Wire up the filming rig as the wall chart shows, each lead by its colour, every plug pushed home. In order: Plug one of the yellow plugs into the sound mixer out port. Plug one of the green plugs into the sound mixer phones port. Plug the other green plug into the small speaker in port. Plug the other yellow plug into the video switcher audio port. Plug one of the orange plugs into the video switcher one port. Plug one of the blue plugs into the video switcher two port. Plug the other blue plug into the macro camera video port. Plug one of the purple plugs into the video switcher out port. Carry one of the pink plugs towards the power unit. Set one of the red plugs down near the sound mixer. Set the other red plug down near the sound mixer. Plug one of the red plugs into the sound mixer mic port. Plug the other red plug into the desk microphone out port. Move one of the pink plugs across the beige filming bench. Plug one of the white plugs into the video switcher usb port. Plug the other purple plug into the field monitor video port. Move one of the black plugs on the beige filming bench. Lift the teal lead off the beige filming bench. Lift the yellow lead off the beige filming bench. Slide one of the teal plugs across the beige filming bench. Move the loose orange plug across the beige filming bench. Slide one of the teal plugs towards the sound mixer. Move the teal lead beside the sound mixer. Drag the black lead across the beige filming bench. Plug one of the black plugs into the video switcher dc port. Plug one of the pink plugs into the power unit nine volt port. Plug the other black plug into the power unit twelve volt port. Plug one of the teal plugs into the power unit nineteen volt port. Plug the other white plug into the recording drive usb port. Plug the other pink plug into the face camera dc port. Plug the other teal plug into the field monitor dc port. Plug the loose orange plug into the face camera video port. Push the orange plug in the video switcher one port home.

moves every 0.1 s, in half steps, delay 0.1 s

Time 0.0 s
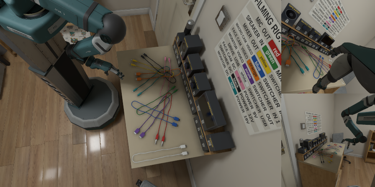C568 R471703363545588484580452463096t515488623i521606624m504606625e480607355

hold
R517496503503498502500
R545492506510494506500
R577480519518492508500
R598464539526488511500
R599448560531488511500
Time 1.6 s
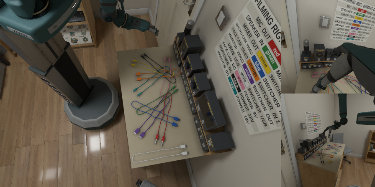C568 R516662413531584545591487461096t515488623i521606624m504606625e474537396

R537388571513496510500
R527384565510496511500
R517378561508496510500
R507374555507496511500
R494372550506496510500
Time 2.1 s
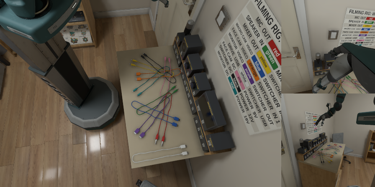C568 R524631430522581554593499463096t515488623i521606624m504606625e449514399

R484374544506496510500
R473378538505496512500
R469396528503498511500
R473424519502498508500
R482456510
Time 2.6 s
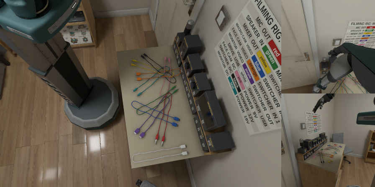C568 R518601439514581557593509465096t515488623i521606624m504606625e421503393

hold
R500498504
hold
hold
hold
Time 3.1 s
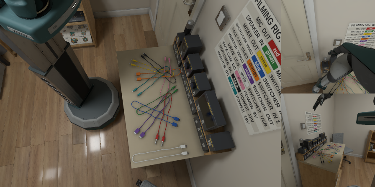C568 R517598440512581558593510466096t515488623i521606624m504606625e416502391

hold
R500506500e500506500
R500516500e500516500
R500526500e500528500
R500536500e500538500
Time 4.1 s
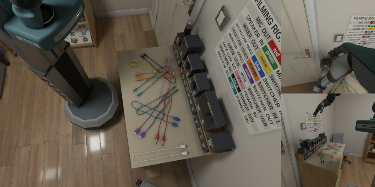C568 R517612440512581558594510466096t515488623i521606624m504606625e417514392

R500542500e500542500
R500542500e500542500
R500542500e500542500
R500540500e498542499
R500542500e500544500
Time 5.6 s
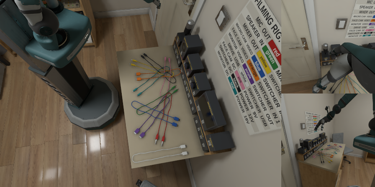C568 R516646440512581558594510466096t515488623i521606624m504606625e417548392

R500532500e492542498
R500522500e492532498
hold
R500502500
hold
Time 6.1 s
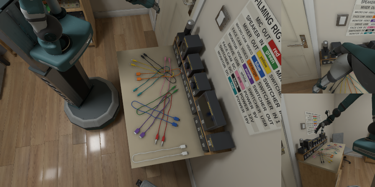C568 R517652440512581558593510466096t515488623i521606624m504606625e416557391

hold
hold
R500502500
R500508500e500508500
R500518500e500520500
R500530500e498530499
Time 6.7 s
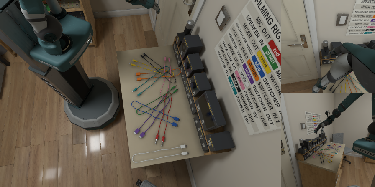C568 R517653440512581558594510466096t515488623i521606624m504606625e416557391

R500538500e500538500
R500548500e503542502
R500554500e506544501
R500552500e505544503
R498546499e502544501
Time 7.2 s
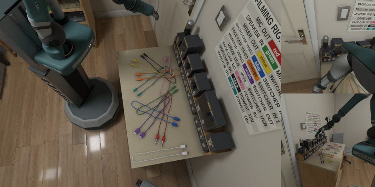C568 R517665440512581558594510466096t515488623i521606624m504606625e417567392

R498542499e500542500
R501540498e498542499
R501542498e500544500
R500544500e500544500
R500542500e498544499
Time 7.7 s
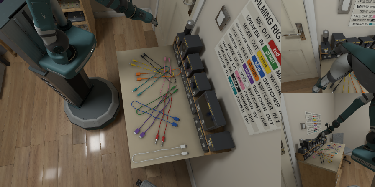C568 R517676440512581558593510466096t515488623i521606624m504606625e417578392

R500542500e498544499
R500544500e500544500
R500546500e502544501
R500544500e500544500
R500542500e498544499
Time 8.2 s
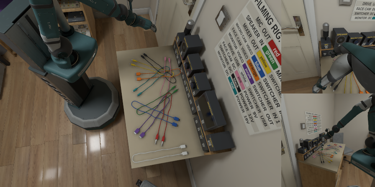C568 R517688440512581558593510466096t515488623i521606624m504606625e417589392

R498544499e500544500
R500542500e500542500
R500542500e500542500
R500542500e500542500
R500542500e500542500
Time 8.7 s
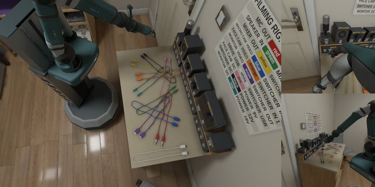C568 R516699440512581558594510466096t515488623i521606624m504606625e417601392

R500538500e497542498
R500530500e490542497
R498520499e492530498
hold
hold
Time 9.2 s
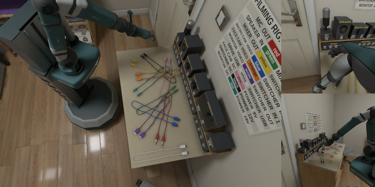C568 R516707440512581558593510466096t515488623i521606624m504606625e416611391

hold
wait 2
Rm500499500
Ri498500500m500488501
Ri496500500m500457488
Ri495500500m501442464
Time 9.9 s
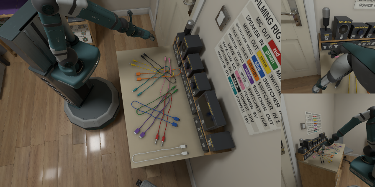C568 R516707440512581558594510466096t515488623i520606624m504598626e416611391

Rm502456455
Ri498500500m502480465
Rm501495485
Rm500498493
Rm500500495
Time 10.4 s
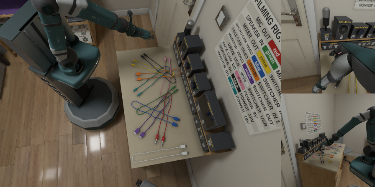C568 R516707440512581558594510466072t515488623i516605624m506544578e416611391

B500500497
B500500486
B500500468
R502500497 B500500451
B500500440
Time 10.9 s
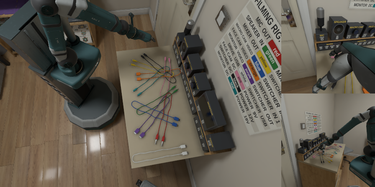C568 R519707433516581557591510461072t515488623i516606624m506544574e416611390

B500500432
B500500430
B500500433
B500500441
B500500454
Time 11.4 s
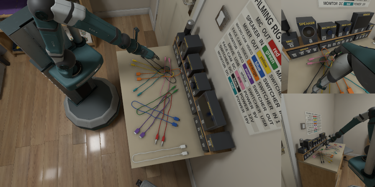C568 R525707401529581551579510440072t515488623i516606624m506544574e414611385

B500500471
R500500500 B500500487
R501500503 B499500490
B496500481
R499500497 B493500466
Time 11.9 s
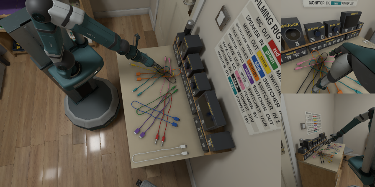C568 R525707390533581549574510433072t515488623i516606624m506544574e413611382

B491500453
B489501442
B488501433
R498500499 B486501427
B485501423
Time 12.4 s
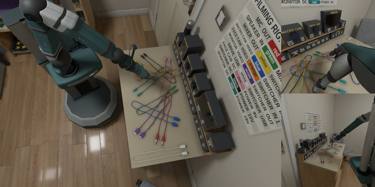C568 R518707367542581541559510420072t515488623i516606624m506544574e408611382

B485501421
B486501423
B487501428
B488501434
B489501443
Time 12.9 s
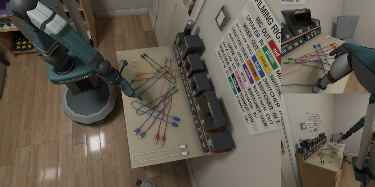C568 R502707339551581528535510407072t515488623i516606624m506544574e400611384

B491501454
R500500500 B494500467
B496500480
R502500501
hold
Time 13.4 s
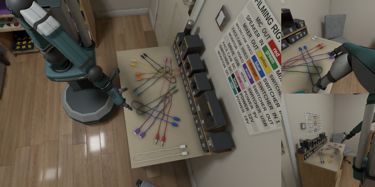C568 R492707328555581522523510403072t515488623i516606624m506544574e396611385

hold
hold
hold
R501506526493484505500t500503501i500497501
R505512554482468510500t500512501i500489501
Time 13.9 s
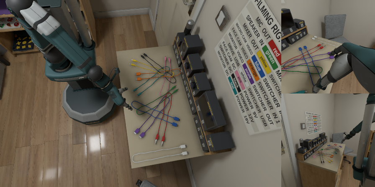C568 R492707329554581522524510403072t515488623i516605624m506544574e396611386

R508520586472450516500t500511501i500489501
R509524607466436519500t500513500i500487500
R510528622460428521500t500511500i500487500
R511528627459424518500t500512500i500487500
R512530630459424515500t500514500i500487500
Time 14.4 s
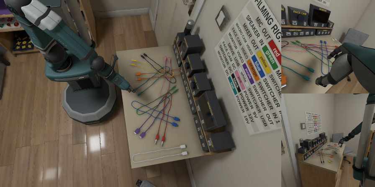C568 R492713353530594517569491428044t515506624i516586625m506544574e393611389

R512530630458422512500t500512500i500488500
R509530631457422510500t500510500i500488500
R507530631458422508500t500509500i500489500
R505532630458422505500t500509500i500496500
R502532631458422501500t500509500i499496500
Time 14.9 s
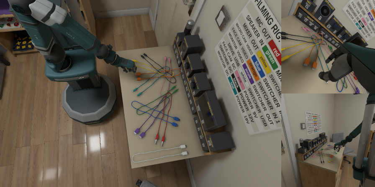C568 R494721383516599493599484494019t515522625i516568625m506544574e395611391

R502532631457422498500t500502499i500496499
R500532630458422496500t501511497i502485496m500500498
R497532628459424495500t500504499i500496499m500499500
R495532620463430492500t501512497i501491497m500500498
R495524596470444492500t499497501i498506502m500500501
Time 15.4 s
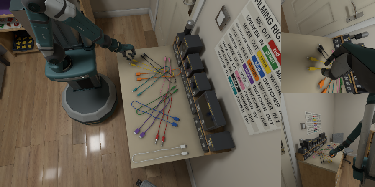C568 R494729412531590470578493562003t516533623i516558623m506543573e404612396

R495518571481460493500t500501500i500499500m500501500
R496510542490478497500t499493502i499507502m500500502
Rt499496501
hold
Rt500499501
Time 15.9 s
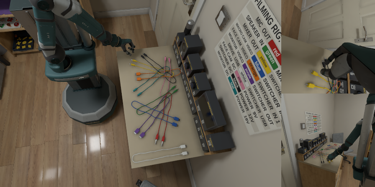C568 R494732424542585468560500580008t515530624i516563625m506544574e409614400

hold
hold
R509514489500504500500
R516530477500508500500
R522542471500508500500
R522544471500508500500
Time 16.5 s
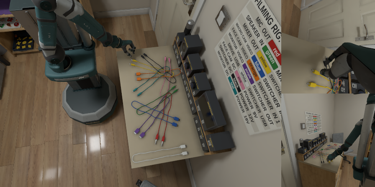C568 R496735422541585467562500578009t515530625i516563625m506544574e412615401

R517538475500506500500
R511530485500504500500
R504516493
hold
hold
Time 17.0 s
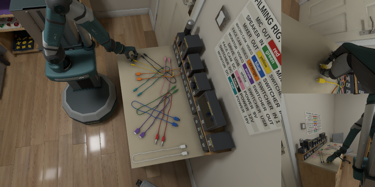C568 R499744417540585465566500575009t515530625i516563625m506544574e422619402

hold
Rt501506500i500497501
hold
Ri500496500
R500502500t500506500i501493500
Rt500506500
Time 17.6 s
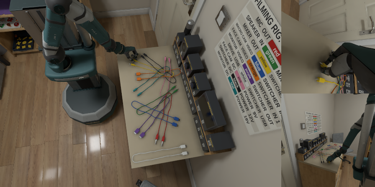C568 R499744417540585465566500575003t515535625i515562626m506544574e422619402

Rt501504498i501495498
R500504500500500500500t501512495i502488495m500500497
Rt502519492i503481492
Rt502520492i504479491m500500497
Ri504479491m500500497
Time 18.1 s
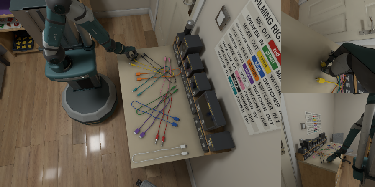C568 R499744417540585465566500575000t516538624i516559626m506544572e422619402

Rm500500497
R498502499m500500497
R498500499m500500497
R497484501
R494466503m500500497
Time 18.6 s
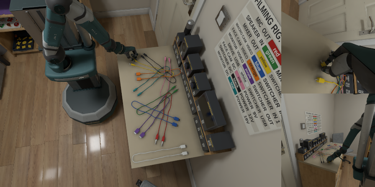C568 R499744417540585465566500575000t516539624i517559625m506544568e422619402

R494456503500498500500t501512496i501485495m500500497
R495460504t501507498i500490497m500500497
R498476503m500501497
R499490502
hold
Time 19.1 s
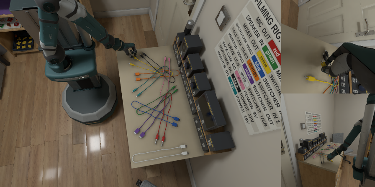C568 R498735418540585465565500576000t516538624i516559626m506544564e414615400

hold
hold
hold
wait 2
R519482516503500502500
R542466531506502506500
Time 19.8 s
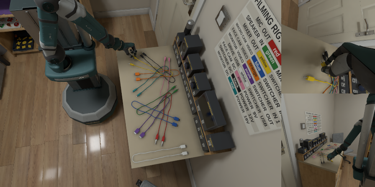C568 R498735418540585465565500576000t516537624i516559626m506545563e413615400

R571464553508504510500
R594474562512506512500
R615484544514516513500
R623494516514522513500t500511496i502488496
R621516492513524510500t500513495i502486495
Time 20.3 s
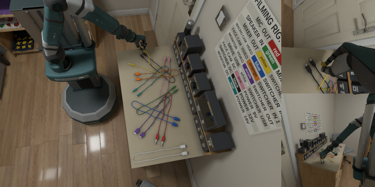C568 R518728429530591470570500572000t516537624i516559626m506545563e422619404

R608540482509522508500t500515495i503484494
R575560491507514504500t500516494i503482493
R542566504504506500500t501518493i504480492
R520550509511514504500t501519492i504479491
R513530505522530510500
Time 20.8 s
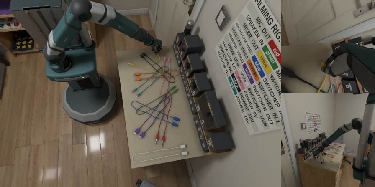C568 R540739428519595473580501560000t516538624i516559626m506545563e442633406

R510512499533546515500t501516494i501481492
R505504496538554515500t501514495i500483493
R503502495540556512500t502516494i501481492
R503504495542558508500t501510497i500487495
R501502494544558505500t502508497i500489496
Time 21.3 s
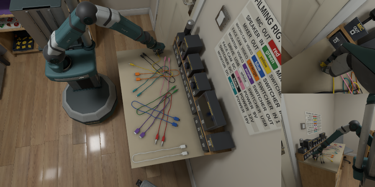C568 R542743430502600497597499525000t515538624i517559626m506545563e446637406

R500502493544558500500t502511496i500487495
R497504494546556497500t503514495i502486494
R496504495547554491500t504516494i503484494
R496504495549550484500t503514495i502487495
R496506495551546481500t503516494i502485494
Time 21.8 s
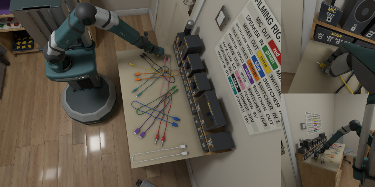C568 R542743430511593536596499473000t515537624i516558625m506545562e445636404

R495508497552542475500t503518493i503482493
R495510497553536469500t503520492i503481492
R494508499546528469500
R496508500536518475500
R497506501520510486500
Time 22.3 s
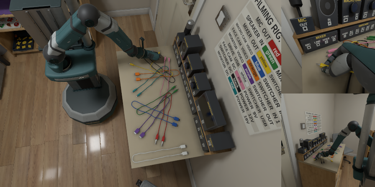C568 R543744430545563563581499442000t515538624i516558625m506545562e448639404

hold
R500500500501500498500t503516494i503484494
Rt503510497i502490497
Rt502508498i501492498
Ri501491497
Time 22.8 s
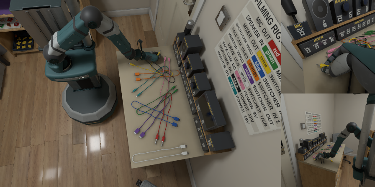C568 R543744430552554566579500439000t516538624i516558625m506545562e450641404

Rt501507498i501492497
Rt501503499i501496499
Rt500499500i500501500
Rt500498500i500502500
hold
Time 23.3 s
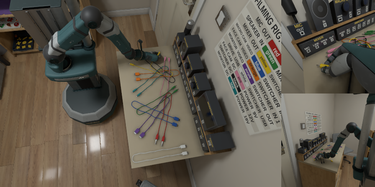C568 R543744430552554566579500439001t516537624i516559626m506545562e450641404

hold
hold
hold
hold
hold
Rt499505500i500495500m500499512
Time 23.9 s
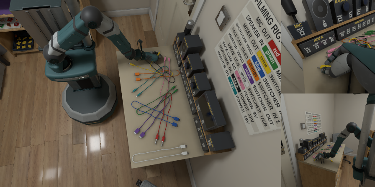C568 R543744430552554566579500439003t516535624i516561625m506545562e450641404

hold
Rt499501500i500496500
Rt501508497i501492497m500500502
Rt503517493i503484493m500500497
Rt504526489i505477489
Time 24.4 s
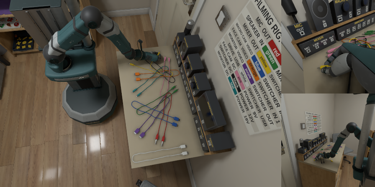C568 R543744430552554566579500439000t515536625i516558626m507544574e450641404

Ri504478490m500500497
Rm500500497
Ri504478490m500500497
Rm500500497
R498492499
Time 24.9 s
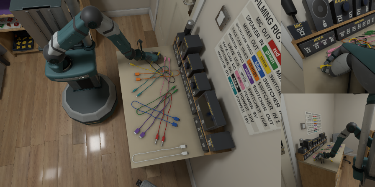C568 R543744430552554566579500439000t515538624i518558625m507544568e450641404

R496476495m500500497
R493462491500502500500
R493456491
R496464495t505524490m500501497
R497480498
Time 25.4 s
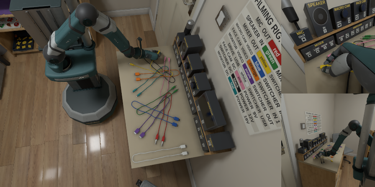C568 R542737429552554566578500438000t515538624i518558625m507544565e446636403

hold
R500500500
hold
R502500489500502500500
R503498460500508500500
R504496426500514500500
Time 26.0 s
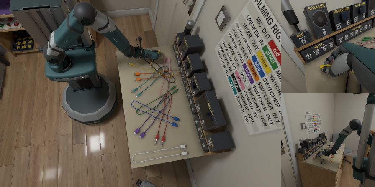C568 R542735427553555565578500437000t515538624i518558625m507545563e444635402

R507494393500520500500
R510494376500524500500t506524490
R511494367500524500500
R510494364500524500500
R508494363500524500500
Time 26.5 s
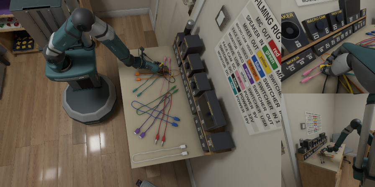C568 R544734398564554554565500424000t517538624i518558625m507545563e444633393

R508496375500522500500
R507496400500518500500
R504496430500512500500
R501498463
hold
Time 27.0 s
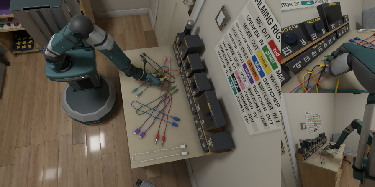C568 R547733373572554544552500415000t518538624i518558625m507545563e444634383

hold
R499498497
hold
hold
R500498500500500500500
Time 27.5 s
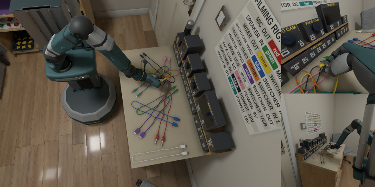C568 R547733372572554544552500414000t518538624i518558625m507545563e444634382

hold
hold
hold
hold
B499500500
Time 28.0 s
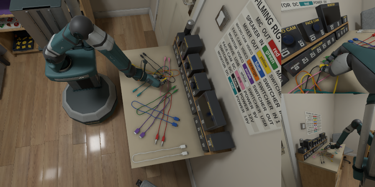C568 R547733372572554544552500414000t518538624i518558625m507545563e444634382

R498500499 B490500498
B476500496
B460500492
B449501490
B443501488
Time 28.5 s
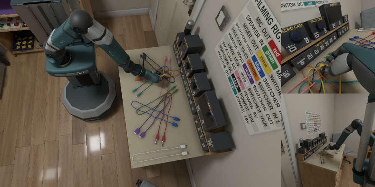C568 R544733382572554543551500414000t518538624i518558625m507545563e442634390

B443501490
B448501492
B459500494
B474500497
B488500499
